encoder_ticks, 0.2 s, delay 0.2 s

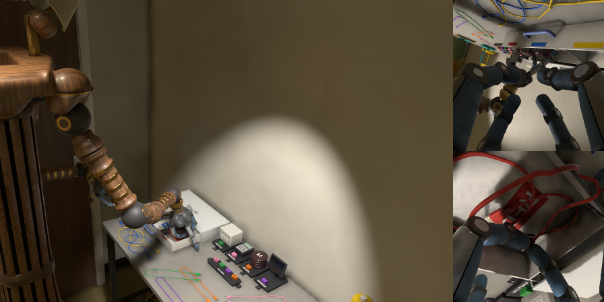R joints 45 28 -91 79 15 -67 48, 656 -119 35, 29 -2 -96, 95 -7 30, 4, tips 0 -11 163, 116 0 177, 0 12 163, -116 0 177. L joints -9 -30 24 108 76 -69 -115, 418 180 170, 48 -75 -46, 13 57 -81, 40, tips 0 29 179, 29 0 179, 0 -30 179, -29 0 179. Torso joints 677. Base. Camera -294 -1619 1277, 57 72 -38, 80 -60 6
2560,2364,1009,2942,2220,1281,2599,4,0,-11,163,116,0,177,0,12,163,-116,0,177,1946,1706,2318,3278,2916,1262,741,40,0,29,179,29,0,179,0,-30,179,-29,0,179,677,0,0,2048

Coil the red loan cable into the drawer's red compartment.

2615,2362,985,3036,2217,1210,2590,18,0,-19,163,145,0,158,0,19,163,-145,0,158,1947,1705,2318,3280,2916,1262,742,40,0,30,179,29,0,179,0,-30,179,-29,0,179,676,0,0,2048
